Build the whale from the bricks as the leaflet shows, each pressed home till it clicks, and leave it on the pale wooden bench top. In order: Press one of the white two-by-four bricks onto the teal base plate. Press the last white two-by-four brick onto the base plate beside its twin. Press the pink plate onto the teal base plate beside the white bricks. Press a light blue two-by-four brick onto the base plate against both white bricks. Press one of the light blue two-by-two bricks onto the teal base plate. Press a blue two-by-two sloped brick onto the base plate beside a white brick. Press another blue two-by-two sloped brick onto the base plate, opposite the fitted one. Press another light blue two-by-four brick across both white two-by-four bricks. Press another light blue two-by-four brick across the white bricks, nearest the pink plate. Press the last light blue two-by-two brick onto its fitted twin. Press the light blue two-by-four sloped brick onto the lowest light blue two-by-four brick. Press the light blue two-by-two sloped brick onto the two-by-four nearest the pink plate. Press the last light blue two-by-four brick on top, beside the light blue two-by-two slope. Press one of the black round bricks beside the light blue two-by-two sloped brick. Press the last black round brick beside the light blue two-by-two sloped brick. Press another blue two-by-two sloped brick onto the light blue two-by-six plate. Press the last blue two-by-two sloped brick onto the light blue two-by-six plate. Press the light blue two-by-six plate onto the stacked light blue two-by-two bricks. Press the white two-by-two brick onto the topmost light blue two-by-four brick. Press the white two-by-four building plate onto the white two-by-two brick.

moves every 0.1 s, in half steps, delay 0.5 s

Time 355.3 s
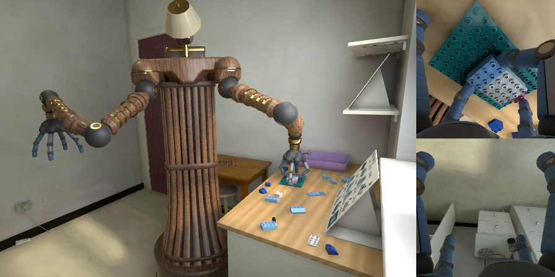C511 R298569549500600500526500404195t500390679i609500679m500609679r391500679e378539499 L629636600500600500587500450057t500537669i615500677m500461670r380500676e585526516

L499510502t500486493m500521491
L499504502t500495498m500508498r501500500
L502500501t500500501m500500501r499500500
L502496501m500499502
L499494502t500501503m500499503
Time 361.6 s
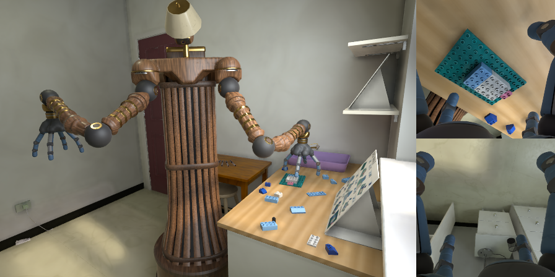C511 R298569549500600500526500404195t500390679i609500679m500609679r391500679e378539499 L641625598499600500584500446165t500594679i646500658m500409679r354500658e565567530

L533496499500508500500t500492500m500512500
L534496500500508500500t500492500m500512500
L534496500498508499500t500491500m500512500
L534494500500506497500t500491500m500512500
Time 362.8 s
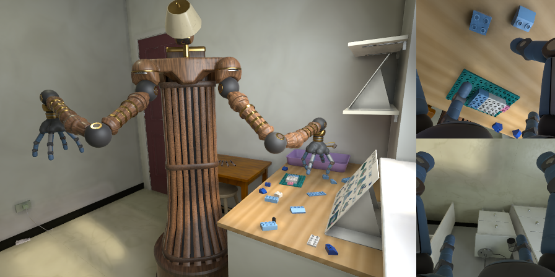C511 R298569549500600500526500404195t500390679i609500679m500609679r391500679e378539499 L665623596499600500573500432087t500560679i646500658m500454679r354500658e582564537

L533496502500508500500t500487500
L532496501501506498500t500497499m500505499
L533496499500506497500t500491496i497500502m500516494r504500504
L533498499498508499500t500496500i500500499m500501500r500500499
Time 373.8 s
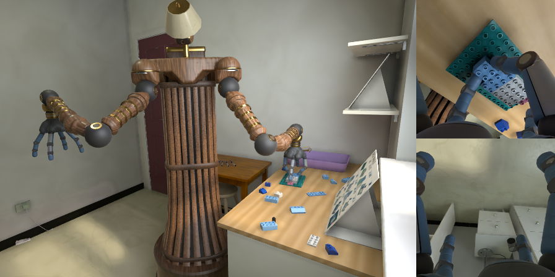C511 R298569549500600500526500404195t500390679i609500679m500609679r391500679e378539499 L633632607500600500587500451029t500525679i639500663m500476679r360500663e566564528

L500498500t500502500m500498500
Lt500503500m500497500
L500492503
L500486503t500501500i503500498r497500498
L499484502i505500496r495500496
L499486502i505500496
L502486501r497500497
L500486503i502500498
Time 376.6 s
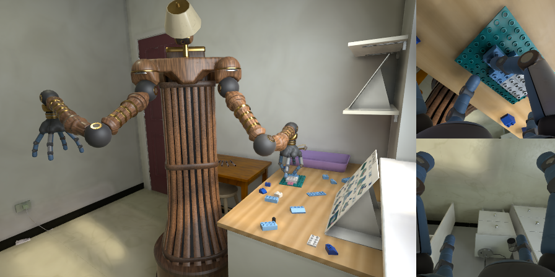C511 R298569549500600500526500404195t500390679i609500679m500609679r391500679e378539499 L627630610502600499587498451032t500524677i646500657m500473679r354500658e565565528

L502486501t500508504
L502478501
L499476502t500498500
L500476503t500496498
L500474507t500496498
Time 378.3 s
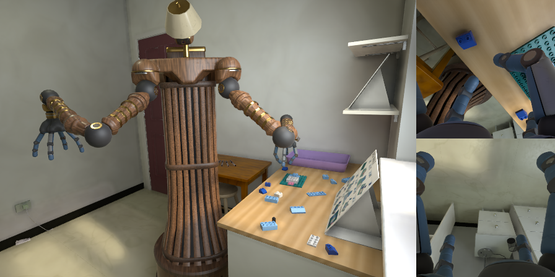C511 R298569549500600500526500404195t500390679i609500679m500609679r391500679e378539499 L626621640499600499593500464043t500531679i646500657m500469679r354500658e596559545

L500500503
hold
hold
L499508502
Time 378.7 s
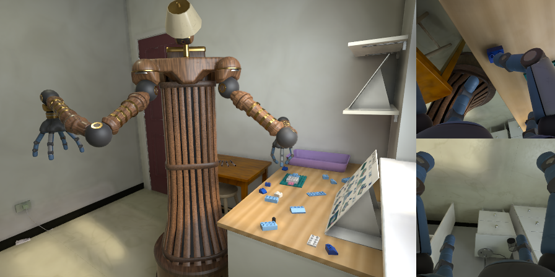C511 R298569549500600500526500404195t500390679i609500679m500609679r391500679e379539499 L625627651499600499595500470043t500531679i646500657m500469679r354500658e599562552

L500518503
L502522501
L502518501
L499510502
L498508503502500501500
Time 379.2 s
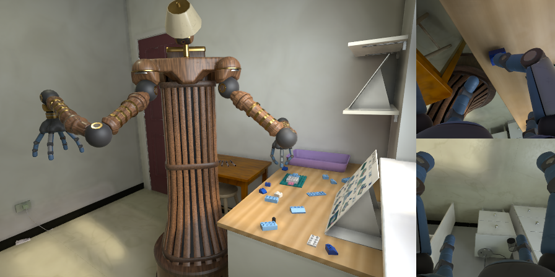C511 R298569549500600500526500404195t500390679i609500679m500609679r391500679e379539499 L626628651500600500595500470043t500531679i646500657m500469679r354500658e599562552

L499508502
hold
hold
L496506499
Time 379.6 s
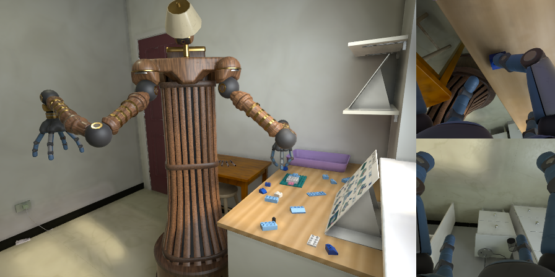C511 R298569549500600500526500404195t500390679i609500679m500609679r391500679e379539499 L626631651501600499595499470042t500531679i646500657m500469679r354500658e599563553

L489504495t500502501
L482504487
L476504478
L468504469
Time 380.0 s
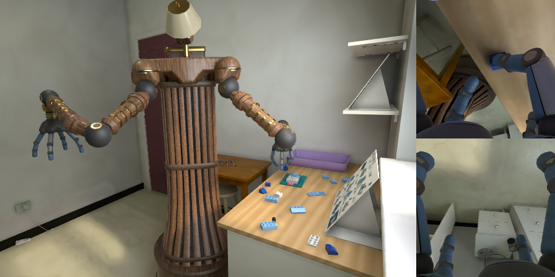C511 R298569549500600500526500404195t500390679i609500679m500609679r391500679e379539499 L626631651501600500595499470042t500530678i646500657m500469679r354500658e598563552

L463504466
L460504464
L461504462t500502502
L466504468
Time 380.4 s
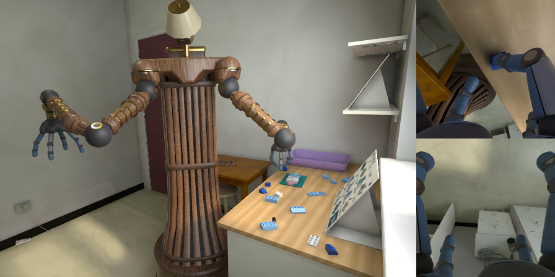C511 R298569549500600500526500404195t500390679i609500679m500609679r391500679e379539499 L622631648501600500596499470042t500531678i646500657m500469679r354500658e596563549

L473504476
L482506484t500503501
L490506490
L494506495
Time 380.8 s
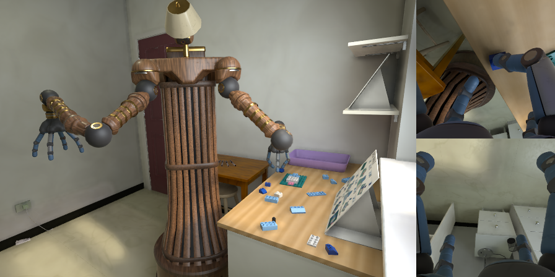C511 R298569549500600500526500404195t500390679i609500679m500609679r391500679e379539499 L615631641501600500596499470042t500531679i646500657m500469679r354500658e589562541

hold
hold
L500494500
L500484500
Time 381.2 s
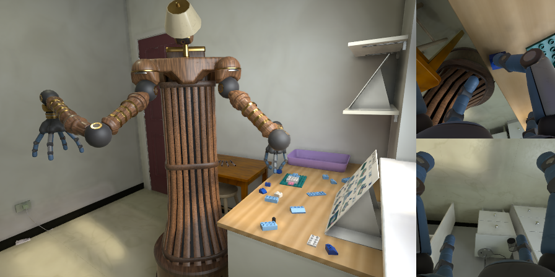C511 R298569549500600500526500404195t500390679i609500679m500609679r391500679e379539499 L610631637501600500596499470043t500532679i646500657m500469679r354500658e585561537

L500476500499502502500t500499500
L500476500500504500500t500498499
L506478499500514500500
L511482495500524500500
L513494492500536500500
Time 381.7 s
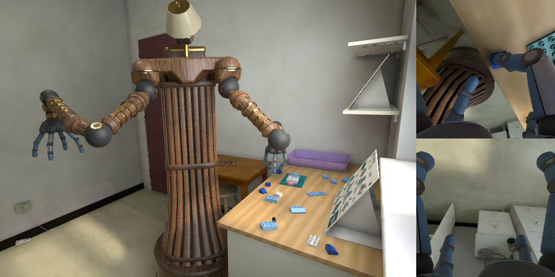C511 R298569549500600500526500404195t500390679i609500679m500609679r391500679e378539499 L610630636500600500596500470045t500533680i646500657m500469679r354500658e585560536

L517504490500546500500
L517512490499546502500
L514514491499542502500
L512514494498530499500
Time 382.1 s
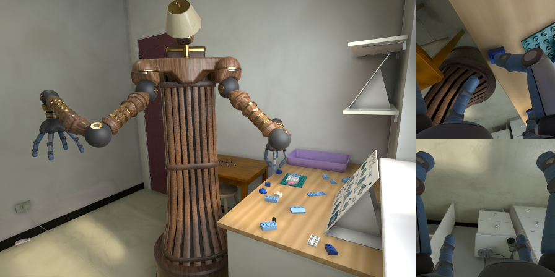C511 R298569549500600500526500404195t500390679i609500679m500609679r391500679e378539499 L611625635500600500592500461043t500531679i646500657m500469679r354500658e584561536

L507512497498516499500
L502508501500508500500
L502502501
hold
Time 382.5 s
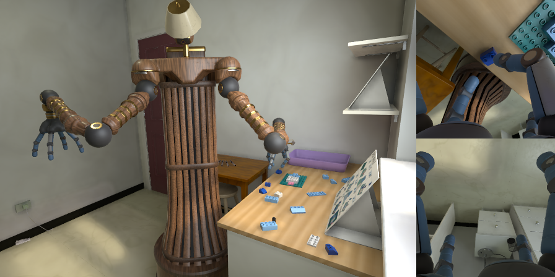C511 R298569549500600500526500404195t500390679i609500679m500609679r391500679e379539499 L614627633499600500573501432043t500531679i646500657m500469679r354500658e577567537

hold
L500510500498500499500
L500518500
L500522500
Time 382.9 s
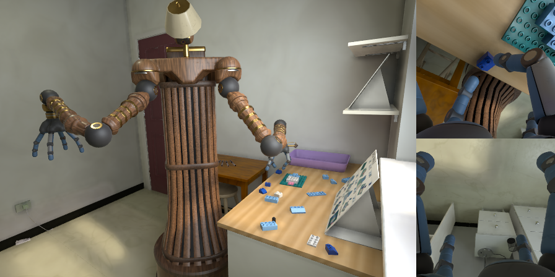C511 R298569549500600500526500404195t500390679i609500679m500609679r391500679e379539499 L615628632499600500567501426043t500531679i646500657m500469679r354500658e575569538

L499522502
L500518503
L500512503
hold
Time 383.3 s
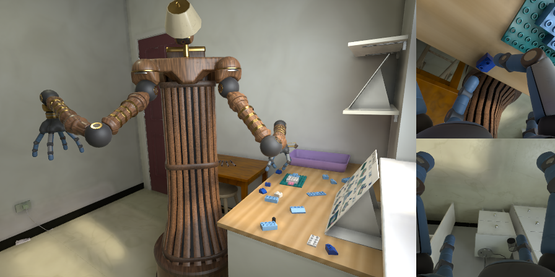C511 R298569549500600500526500404195t500390679i609500679m500609679r391500679e379539499 L616630632500600500567500426043t500531679i646500657m500469679r354500658e575569538

hold
Lt500497500m500504500
Lt500495500m500506500
Lt500495500
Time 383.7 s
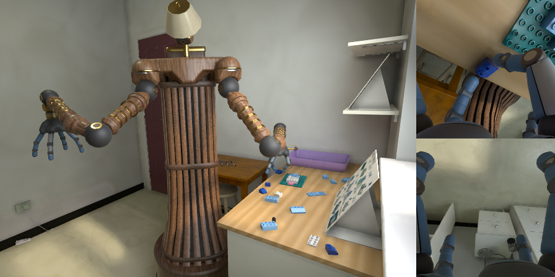C511 R298569549500600500526500404195t500390679i609500679m500609679r391500679e379539499 L616634632500600500567500426043t500531679i646500657m500469679r354500658e574570538

Lt500495500m500506500
Lt500495500m500506500
Lt500495500m500506500
Lt500496498m500507497
Lt500487492i495500504m500520488r505500505
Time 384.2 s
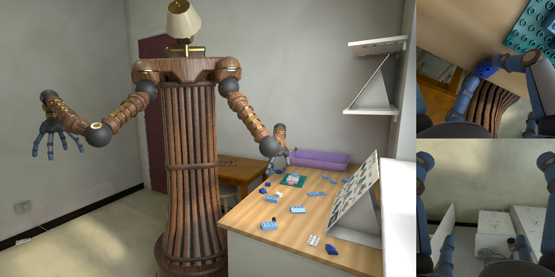C511 R298569549500600500526500404195t500390679i609500679m500609679r391500679e379539499 L615634632500600500567500426034t500527679i646500657m500473679r354500658e574570538

Lt500479487i493500506m500531479r508500506
Lt500476485i492500506m500534477
Li492500506r510500508
Lt500477486i492500506r506500504
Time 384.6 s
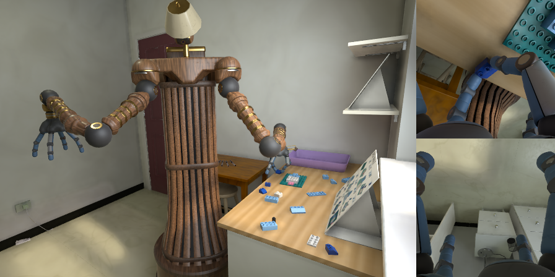C511 R298569549500600500526500404195t500390679i609500679m500609679r391500679e379539499 L615634632500600500567500426028t500524680i646500657m500476680r354500658e574570538

Li492500505r503500502
Li492500505m499533478r502500501
Li492500505r499500499
Li492500504
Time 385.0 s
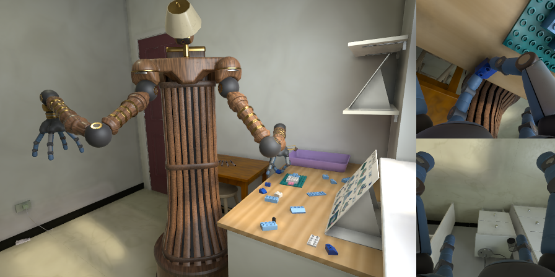C511 R298569549500600500526500404195t500390679i609500679m500609679r391500679e379539499 L615634632500600500567500426025t500523678i638500664m501478679r366500668e574570538

L501490498500502500500i492500504
L501480496500506500500i493500504m500533478
L501472486500518500500
L500470473500532500500i496500503r495500497e483490476
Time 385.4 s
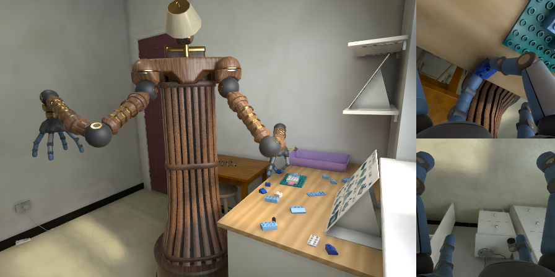C511 R298569549500600500526500404195t500390679i609500679m500609679r391500679e379539499 L615634632500600500567500426025t500523678i628500670m500478679r374500673e574570538

L502474457500548500500i496500502e474482464
L502478442500562500500e466476458
L501482437500570500500e454480457
L501486434499572502500e453478459
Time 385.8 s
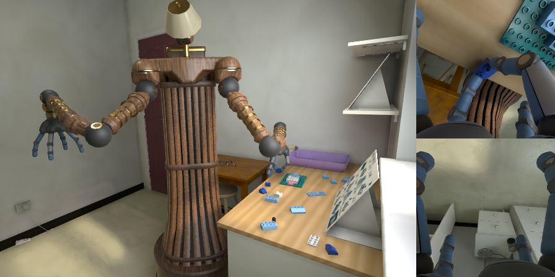C511 R298569549500600500526500404195t500390679i609500679m500609679r391500679e379539499 L616630630500600500562500422025t500523678i620500675m500478679r376500674e573570537

L502490435499574502500e450482464
L501496437499572502500e435500478
L502504442500564500500e430516491
L502508452498554499500
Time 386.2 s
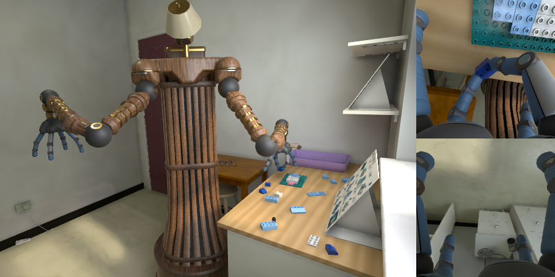C511 R298569548500600500526500404195t500390679i609500679m500609679r391500679e378540499 L616625618501600500522500402025t500523678i616500677m500478679r371500671e565565529

L501508468497538500500
L501508481499522502500
hold
hold
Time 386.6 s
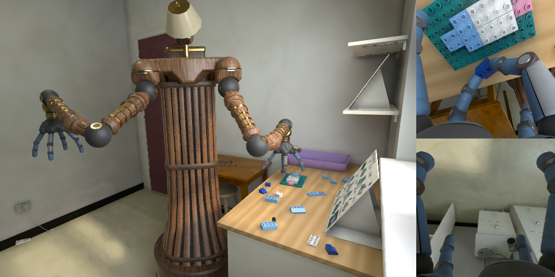C511 R298569549500600500526500404195t500390679i609500679m500609679r391500679e378540499 L616624604500600501468501405025t500523678i616500677m500478679r371500671e551565524

L500500503498500499500
hold
hold
L502504501
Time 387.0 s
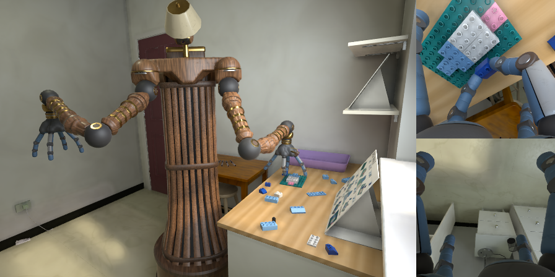C511 R298569549500600500526500404195t500390679i609500679m500609679r391500679e378540499 L616626599500600500450500413025t500523678i616500677m500478679r371500671e545568524

L503510500499500502500
L503518500
L504524501
L504522501500502500500
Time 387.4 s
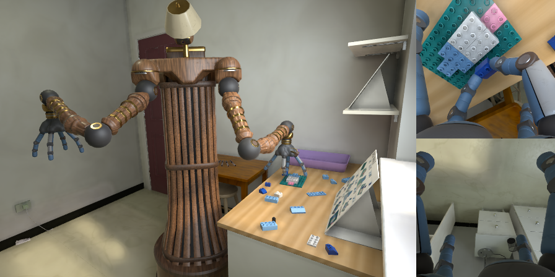C511 R298569549500600500526500404195t500390679i609500679m500609679r391500679e378540499 L616626599501600500450500414025t500523678i616500677m500478679r371500671e545568524

L502514501
L500508503
L502506501
L502508501
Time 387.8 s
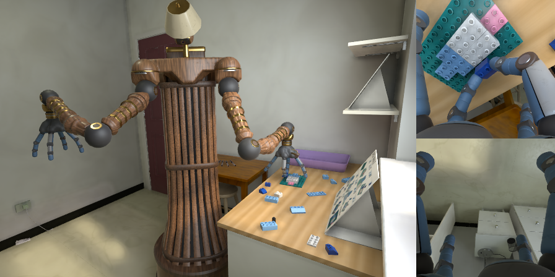C511 R298569549500600500526500404195t500390679i609500679m500609679r391500679e378540499 L616630598500600500450499414025t500523678i616500677m500478679r371500671e545568525

L500510500
L499510502
L500512503
L502514501
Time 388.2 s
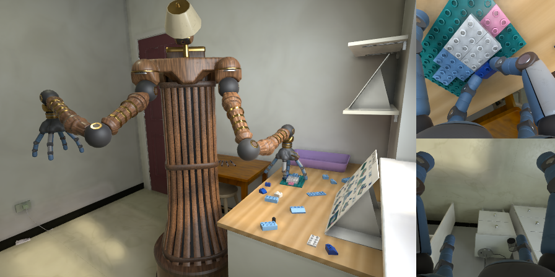C511 R298569549500600500526500404195t500390679i609500679m500609679r391500679e378540499 L616632598500600500449500414025t500523678i616500677m500478679r371500671e545569525

L502514501
hold
L502514501
hold
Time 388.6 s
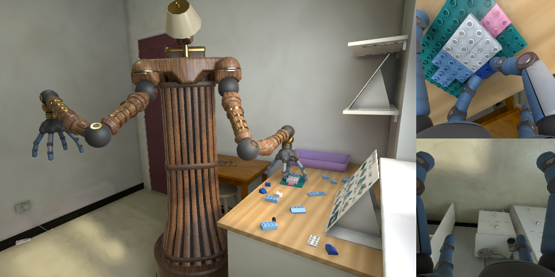C511 R298569549500600500526500404195t500390679i609500679m500609679r391500679e378540499 L616633598500600500449500414025t500523678i616500677m501478678r371500671e544569525

hold
L502508501t500488494m500518491
L502504501t500500501m500501500
L502502501t500501500m500499500
L502500501t500501500m500499500
Lt500502499m500499499
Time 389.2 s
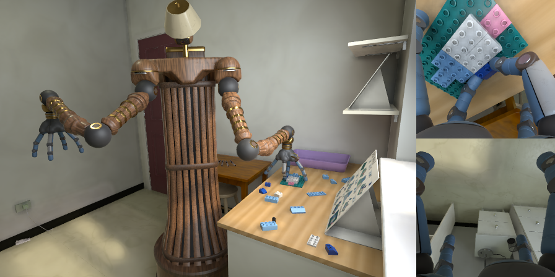C511 R298569549500600500526500404195t500390679i609500679m500609679r391500679e378540499 L616633598500600500449500414025t500522678i616500677m500478678r371500671e544569525

L500498503t500502499m500498499
L499490502t500506500i512500494m500494500r493500495
L500480500i520500489m500494500
L495474494500502500500t500503501i520500488r487500490
L482474487500504500500t500501500i517500488m500497500
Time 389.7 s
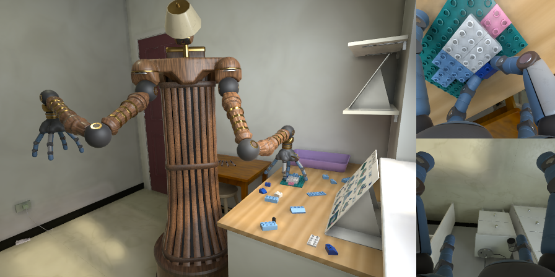C511 R298569549500600500526500404195t500390679i609500679m500609679r391500679e378540499 L616633598500600500449500414030t500526678i616500677m500476679r371500671e544569525

L467478471500508500500i512500491r491500492
L450484457500514500500i509500493
L431490438500520500500r496500496
L418494426499522502500
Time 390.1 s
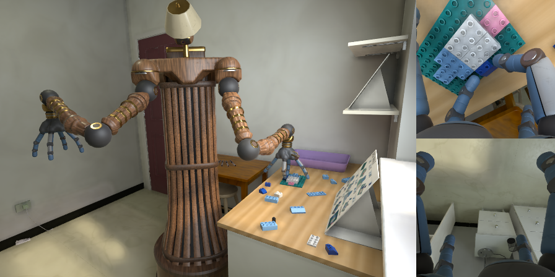C511 R298569549500600500526500404195t500390679i609500679m500609679r391500679e378540499 L615628597500600500448500415041t500531679i635500666m500470678r362500665e544568525

L411498421500522503500r495500496
L411502421500524503500
L413504423499524502500r495500496
L416506425499524502500
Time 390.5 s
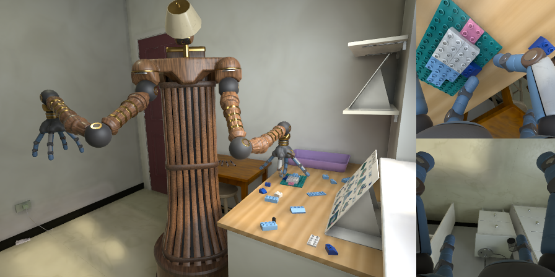C511 R298569549500600500526500404195t500390679i609500679m500609679r391500679e378540499 L605625588501600500440500420042t500531678i645500658m500469678r360500663e528564520

L426510435500520503500
L441510448500516503500
L461510465499512502500
L478508479
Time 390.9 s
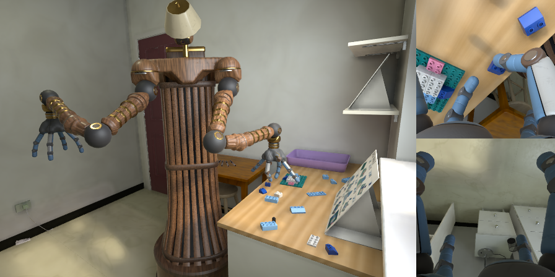C511 R298569548500600500526500404195t500390679i609500679m500609679r391500679e378540499 L582626568501600500425500434043t500531678i645500658m500469678r356500659e496552517

L491504491500502500500
hold
L500500500
hold
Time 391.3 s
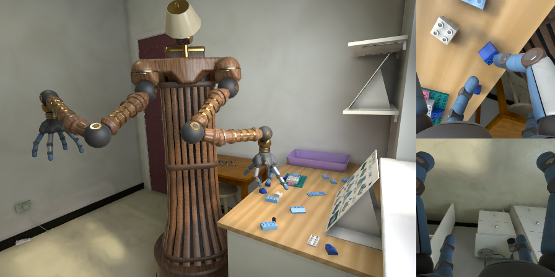C511 R298569549500600500526500404195t500390679i609500679m500609679r391500679e378540499 L571627558500600500418500442043t500531678i645500658m500469678r354500658e476543522

L502502501
L503510502499500502500
L503518502
L502522501
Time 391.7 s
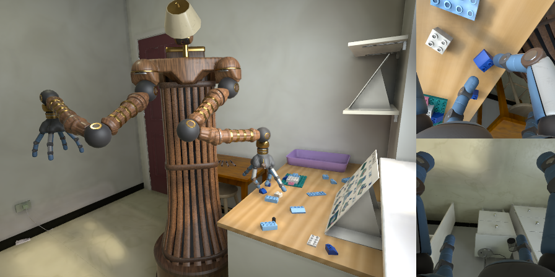C511 R298569549500600500526500404195t500390679i609500679m500609679r391500679e378540499 L570628557500600500418500443043t500531678i645500658m500469678r354500658e474542522

L502520501
L500516503
L500512503
L502508501
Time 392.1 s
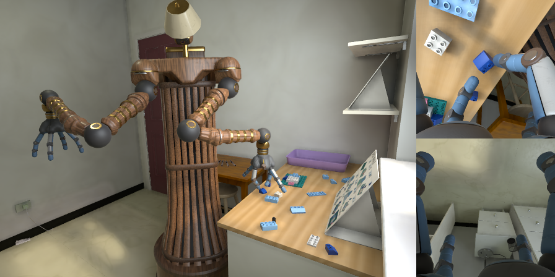C511 R298569549500600500526500404195t500390679i609500679m500609679r391500679e378540499 L570630557500600500418500443043t500531678i645500658m500469678r354500658e474543522

hold
hold
Lt500498500m500502500
Lt500496500m500504500
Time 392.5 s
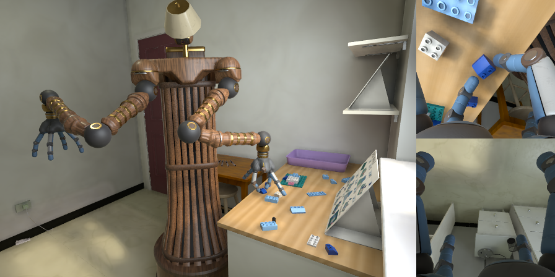C511 R298569549500600500526500404195t500390679i609500679m500609679r391500679e378540499 L570634557500600500418500443043t500531678i645500658m500469678r354500658e474544523

hold
Lt500496500m500504500
Lt500496500m500504500
Lt500496500m500504500
Lt500496500m500504500
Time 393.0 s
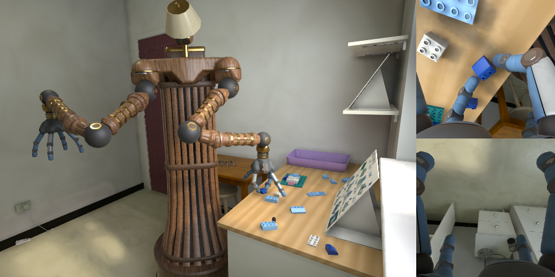C511 R298569549500600500526500404195t500390679i609500679m500609679r391500679e378540499 L570634557500600500418500443038t500528678i645500658m500471679r354500658e474544523

Lt500501500m499500500
Lt500493496i499500501m500512494r502500502
Lt500484490i495500504m500525485r506500505
Lt500477486i492500507m500532479r507500506
